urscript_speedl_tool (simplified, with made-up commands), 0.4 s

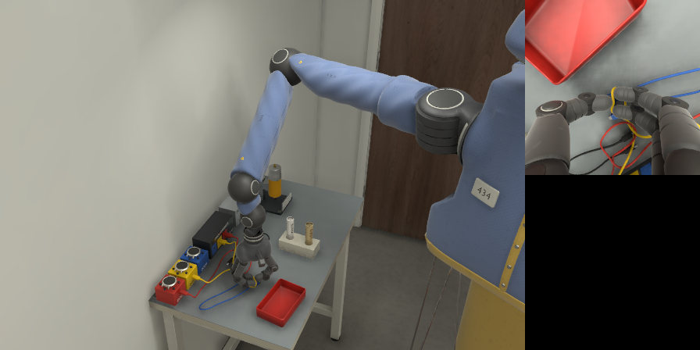R -44 1221 1264, 0 100 0, -96 0 -28, 0, tips 0 -12 156, 15 11 158, -15 11 158. Base. Camera 1243, -1 54 84, 100 2 0

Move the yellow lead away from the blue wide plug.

speedl(in_tool([-0.021, -0.016, -0.036, 0.00, -0.01, -0.15]), a=5)
rq_move(255)
set_thumb([0.000, 0.006, 0.001])
set_index([0.000, -0.002, 0.001])
set_middle([0.000, -0.005, 0.000])
set_base([0.000, 0.000, 0.000])
